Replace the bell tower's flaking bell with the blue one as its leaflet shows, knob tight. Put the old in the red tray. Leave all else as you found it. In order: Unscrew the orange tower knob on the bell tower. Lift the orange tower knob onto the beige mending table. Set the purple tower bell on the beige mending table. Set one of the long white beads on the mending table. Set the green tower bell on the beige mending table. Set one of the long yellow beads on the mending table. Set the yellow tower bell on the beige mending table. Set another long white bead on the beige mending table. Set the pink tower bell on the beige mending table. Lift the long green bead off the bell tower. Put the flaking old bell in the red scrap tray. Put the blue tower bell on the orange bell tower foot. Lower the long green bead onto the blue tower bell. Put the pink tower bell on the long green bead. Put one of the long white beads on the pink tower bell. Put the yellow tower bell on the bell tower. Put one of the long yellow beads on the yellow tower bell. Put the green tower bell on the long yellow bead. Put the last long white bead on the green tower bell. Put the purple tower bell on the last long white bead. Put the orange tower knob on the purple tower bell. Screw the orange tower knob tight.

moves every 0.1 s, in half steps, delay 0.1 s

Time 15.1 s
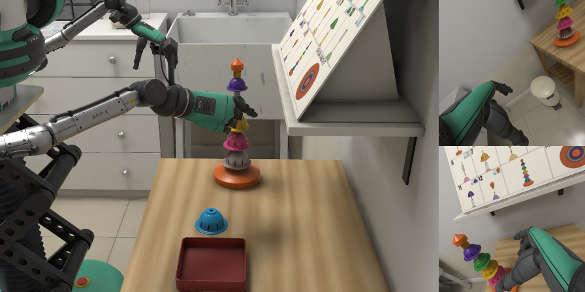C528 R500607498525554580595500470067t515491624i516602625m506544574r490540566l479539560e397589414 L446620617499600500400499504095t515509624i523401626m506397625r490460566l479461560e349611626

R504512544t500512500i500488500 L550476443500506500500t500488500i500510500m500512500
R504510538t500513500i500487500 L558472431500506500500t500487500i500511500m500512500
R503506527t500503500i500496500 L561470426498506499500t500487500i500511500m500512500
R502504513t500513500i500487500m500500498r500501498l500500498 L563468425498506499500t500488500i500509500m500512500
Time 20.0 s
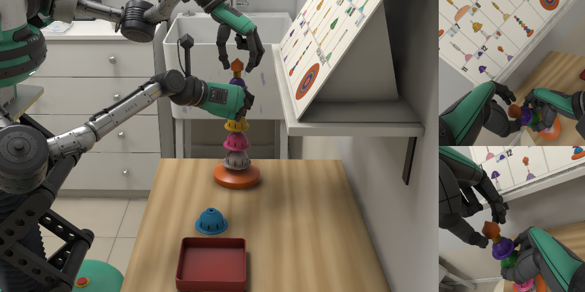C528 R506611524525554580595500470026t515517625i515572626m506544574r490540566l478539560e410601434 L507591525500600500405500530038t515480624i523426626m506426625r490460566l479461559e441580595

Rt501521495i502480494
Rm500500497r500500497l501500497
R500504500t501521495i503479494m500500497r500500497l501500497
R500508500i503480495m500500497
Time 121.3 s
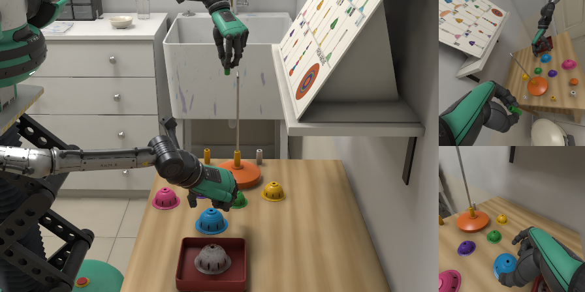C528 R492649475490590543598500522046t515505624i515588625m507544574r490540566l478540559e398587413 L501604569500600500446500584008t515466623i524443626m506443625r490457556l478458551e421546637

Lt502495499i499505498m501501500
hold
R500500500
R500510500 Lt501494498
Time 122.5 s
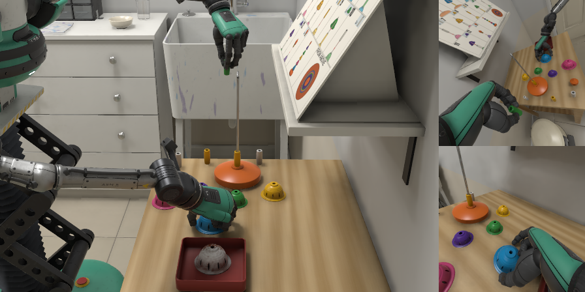C528 R491660474490590543598500521046t515505624i515588625m507544574r490540566l478540559e398592416 L501604569500600500446500584008t515467624i524444625m507443625r490457556l478458551e421546637

Rt500502500i500497500
Rt500504500i500495500
Rt500504500
Rt500504500i500495500
Rt500504500i500495500
Rt500504500i500495500
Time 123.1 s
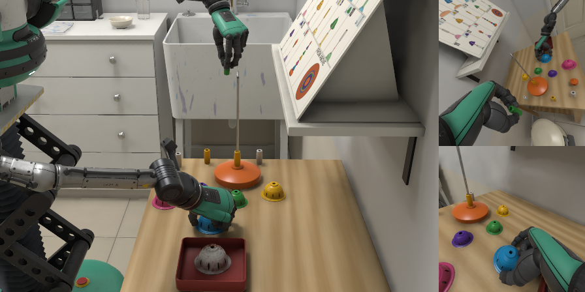C528 R491660474491590543598500521039t515509624i515583625m507544574r490540566l478540559e398592416 L501604569500600500446500584008t515467624i524444625m507443625r490457556l478458551e421546637

Rt500504500i500495500
Rt500499500i500499500
Rt500504500i501495500l501500500
Rt500509499i501491499m500500497r500500497l501500498
R500498500t500512499i501489498
R500484500t501511499m500500497r500500497l501500497
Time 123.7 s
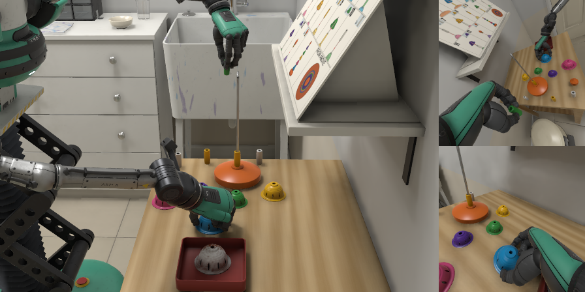C528 R491660474491590543598500521034t515512624i515578625m507544572r490540564l479540558e398592416 L501604569500600500446500584008t515467624i524444625m507443625r490457556l478458551e421546637

R502466501t501513499i501488498m500500497r500500497
R502442504m500500497l501500498
R502422510m500500497r500500497l500500498
R507408522500504500500m500500497l500500498 Lm500502499
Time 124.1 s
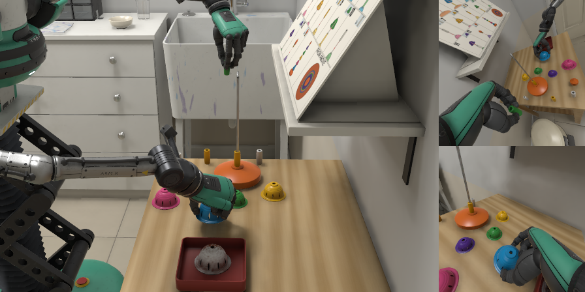C528 R492650475491590543598500521033t515512624i515577625m507544568r490540561l479540555e398589414 L501604569500600500446500584008t515467624i524444625m507443625r490457556l478458551e421546637

R512404535502508501500m500500497r500501497l500500498
R514404542500508500500
R514406544500508500500m500500497r500501498l500501498e524478503
R514406544501508498500e529478506
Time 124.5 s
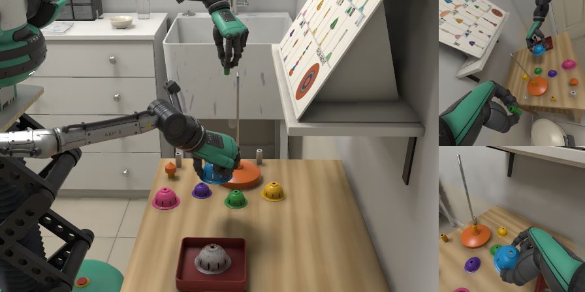C528 R494630482493590543599500516033t515512624i515577625m507544565r490540558l479540553e400584413 L501604569500600500446500584008t515467624i524444625m507443625r490457556l478458551e421546637

R514406544502508501500e532482512
R514406544502508501500m500501499r500501499l500501499
R514406544500508500500
R514406544500508500500
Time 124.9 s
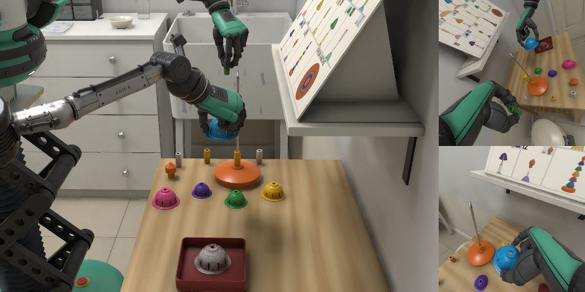C528 R497610492496590544600500510033t515512624i515577625m507544563r490541557l478541551e407580416 L501603569500600500446500584008t515467624i524444625m507443625r490457556l478458551e421546637

R515406547500508500500r499501499
R517414557500508500500
R520426568500510500500
R523446581500510500500e559478560
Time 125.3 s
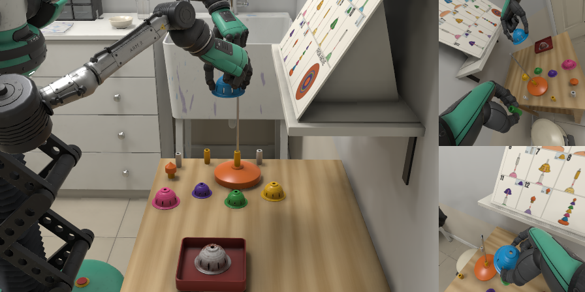C528 R501590503498590544600500503034t515512624i515577625m507545563r490542556l478542551e418576423 L501604569500600500446500584008t515467624i524444625m507443625r490457556l478458551e421546637

R523468589500508500500e556480564
R522488585501508498500e544490562
R516506570501506498500e532500552
R508528539
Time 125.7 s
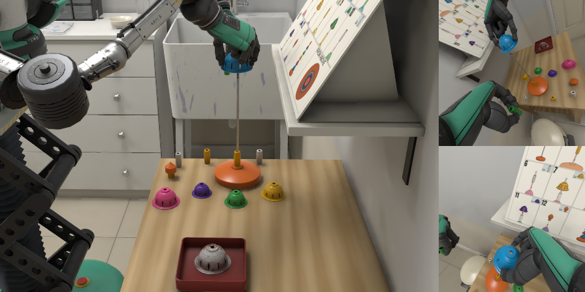C528 R506585521501590544600500497034t515512624i515577625m507545563r490542556l478542551e429572436 L501604569500600500446500584008t515467624i524444625m507443625r490457556l478458551e421546637

R501546511498502499500
R498546499
R500536497
R500520500
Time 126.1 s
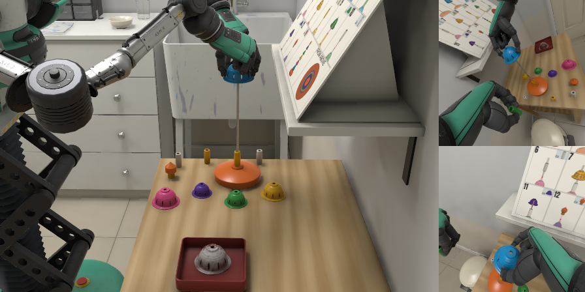C528 R507594524502590543600500496034t515512624i515577625m507545563r490542556l478542551e431575440 L501603569500600500446500584008t515467624i524444625m507443625r490457556l478458551e421546637

hold
hold
hold
R497502500
R497506500
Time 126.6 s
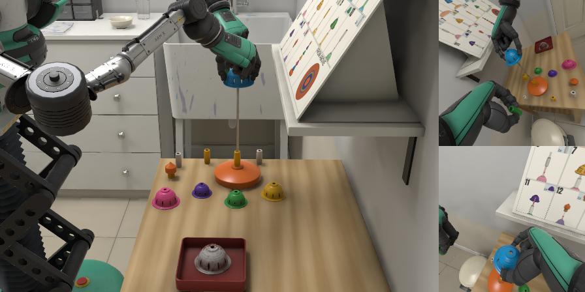C528 R507595525502590543600500496034t515512624i515577625m507545563r490542556l478542551e430577439 L501604569500600500446500584008t515467624i524444625m507443625r490457556l478458551e421546638

R497508500
R498506499
R500506500
R500506500
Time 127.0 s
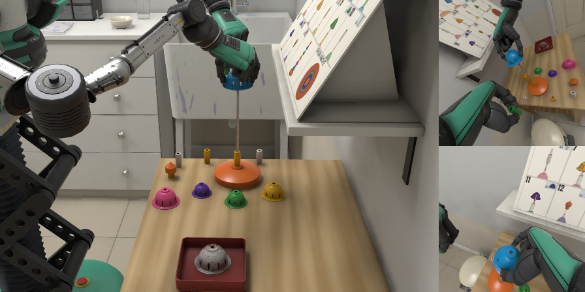C528 R506597525502590544600500496034t515512624i515577625m507545563r490542556l478542551e430578439 L501604569500600500446500584008t515467624i524444625m507443625r490457556l478458551e421546637

hold
hold
hold
R498506499 Li499504499m499502499
R498514499
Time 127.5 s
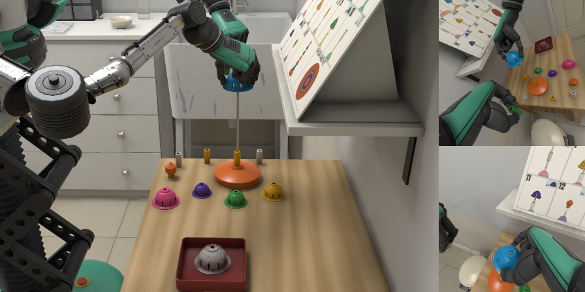C528 R506598525502590543600500496034t515512624i515577625m507545563r490542556l478542551e430578439 L501604569500600500446500584008t515467624i524444625m507443625r490457556l478458551e421546637

R499516502
R499514502
R500508500
hold
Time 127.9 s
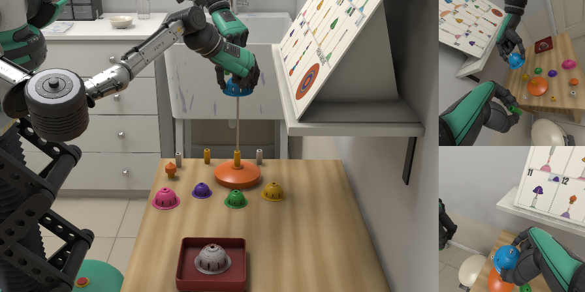C528 R506601525502590543600500496034t515512624i515577625m507545563r490542556l478542551e429579439 L501604569500600500446500584008t515466623i524443626m506443625r490457556l478458551e421546637

R498500499
hold
R500500500t502513499i501488499r500501500 L500498497500498500500
R500512500 L501490487500492500500
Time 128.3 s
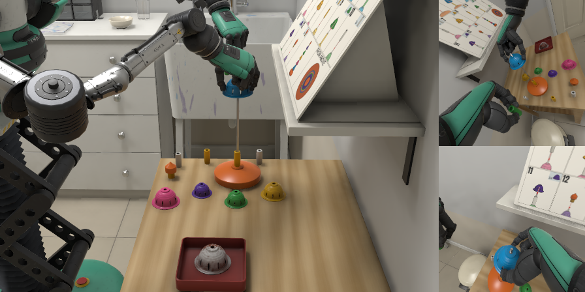C528 R506602525502590544600500496034t515512624i515577625m507545563r490542556l478542551e429580439 L501604569500600500446500584008t515466623i524443626m506443625r490457556l478458551e421546637

R499528502 L504482471500484500500
R498550499 L507470453500474500500
R498568499e489522498 L507462437500468500500
R501580498e487524499 L508458430501464498500
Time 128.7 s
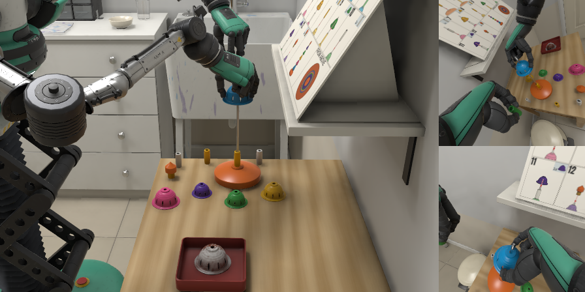C528 R506608525502590543600500496034t516513625i515578625m507545563r490543556l478542551e428582439 L502600563500600499437500577008t515466623i524443626m506443625r490457556l478458551e423543635

R500586500e487530502 L508456430501462498500
R497588500e485534505 L508456433500462500500
R498586499e485532508 L508458433500462500500i499505498
R500584500e488530511 L509456431500462500500
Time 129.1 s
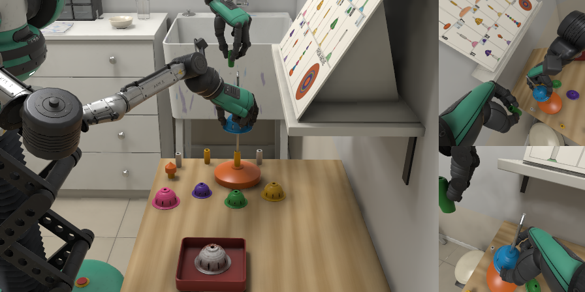C528 R507627525502590544600500495034t516513625i515578625m507545563r490543556l478542551e425589440 L504591548500600500418500557008t515466623i524443626m506443625r490457556l478458551e428533625

R498582499e490530512 L509458428500464500500t500494498
R498566499 L509466426500472500500t500495499
R500548500 L509478428498480499500i499504499
R499530502 L506500450e513488448
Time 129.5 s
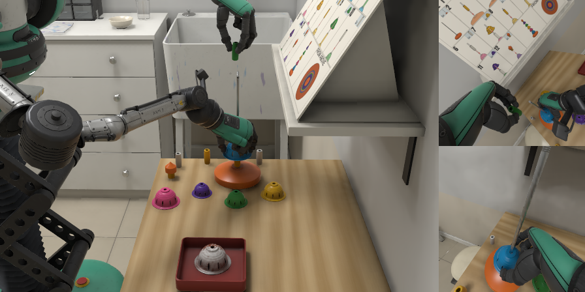C528 R507644525502590544600500495034t516513625i515578625m507545563r490543556l478542551e422595442 L506582532499600500406499534008t515467623i524444625m506443625r490457556l478458551e433524610

R499518502t500509499i501491499 L504516474501496498500e505494473
R500508500t500503500i500497500 L501514490
Rt500499500i500501500 L498506499
Rt500499500i500501500
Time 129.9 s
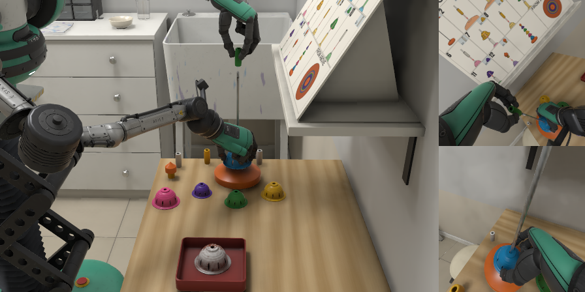C528 R507648525502590544600500495034t516512625i515578626m507545563r490543556l478542551e422596443 L507584525500600501404500529008t515467624i524444626m506443625r490457556l478458551e435523602

Rt500498500i500502500
Rt500498500i500502500
Rt500495500i500507500m500500502r500499501l500499501
Rt499494500i500508500m500499506r500500503l500499504
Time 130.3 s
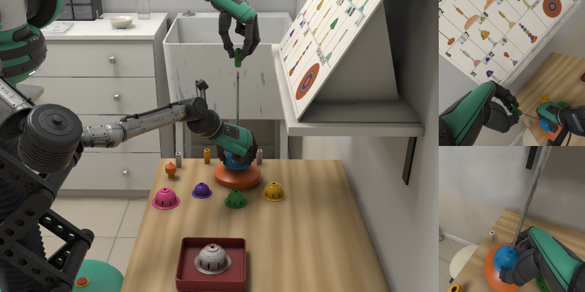C528 R507649525502590544600500495038t516510625i515581626m507545563r490543556l478542551e422596443 L507584525500600500404500529008t515467624i524444626m506443625r490457556l478458551e435523602

Rt499497500m500498507r500499504l500499503
Rm500499507r500497505l501499506
R500498497m499500506r500498506l501499504
R501496487l501499504
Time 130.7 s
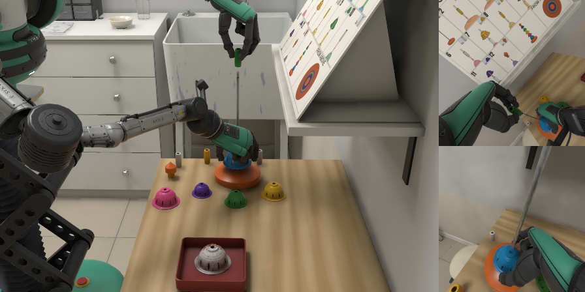C528 R507649525502590544600500495045t515506625i515588626m507543571r490540561l478540556e422596443 L507584525500600500404500529008t515467624i524444626m506443625r490457556l478458551e435523602

R500494473r500501503
R497490455m500500501r500500502
R493486441t500502500i500498500l500500501
R473484434
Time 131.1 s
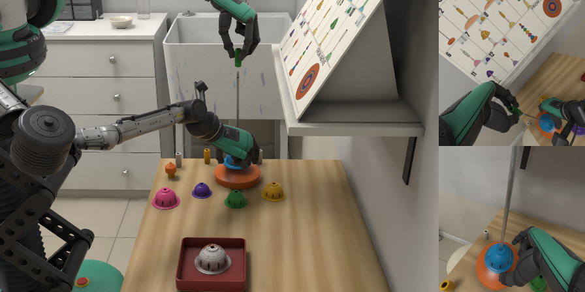C528 R507647517502590544600500495045t515506625i515588626m506543574r490540566l479539559e420595439 L507584525500600500404500529008t515467624i524444626m506443625r490457556l478458551e435523602

R449484437t501507500i501493500m500500498r500500498l500500498e457480431
R427486453t501500500i501500500m501500500r500501500l501500500e450480433
R414490468t500505500i500495500m500500499r500500499l501500500
R408492475t500498500i500503500m500500501r500500501l500500501
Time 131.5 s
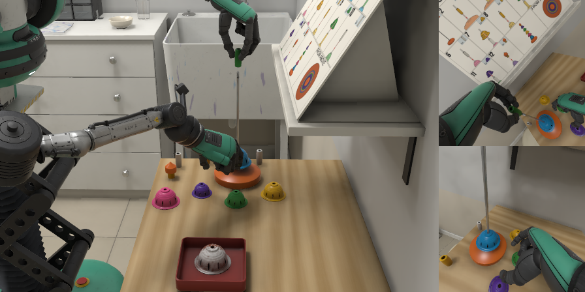C528 R494644505503590544600499495039t516509625i515584626m506543573r490540565l479539559e411592425 L507584525500600500404500529008t515467624i524444626m506443625r490457556l478458551e435523602

R406492477i500502500
R406492477t500497500r500500501
R409496477
R425510480502498501500
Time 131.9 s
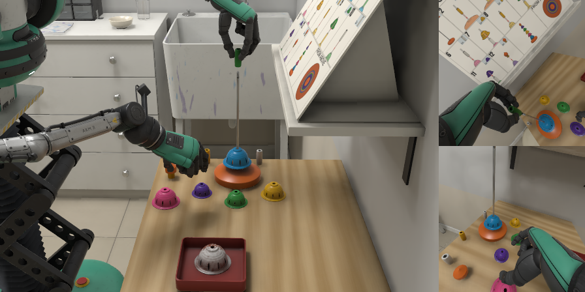C528 R474642500503590544600499495041t515508625i515586626m506543574r490540566l478539559e397588414 L507584525500600500404500529008t515467624i524444626m506443625r490457556l478458551e435523602

R445524487
R470532495
R490530496 Lt502494498i498505498
R498518499e504500501
